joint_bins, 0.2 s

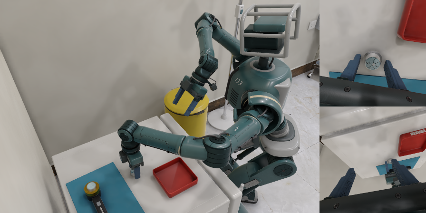R joints 130 -6 -92 96 -84 65 -111, 348 199 169, 45 37 -81, -64 77 0, 80. L joints 117 60 -119 79 -77 87 -129, 499 435 25, 0 1 -100, -59 81 1, 52. Torso joints 252. Base. Camera 242 1095 892, 17 -76 -62, -98 -19 -3

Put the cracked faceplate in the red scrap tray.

128 128 128 128 128 128 128 185 128 129 128 130 128 127 128 57 128 128 128 128
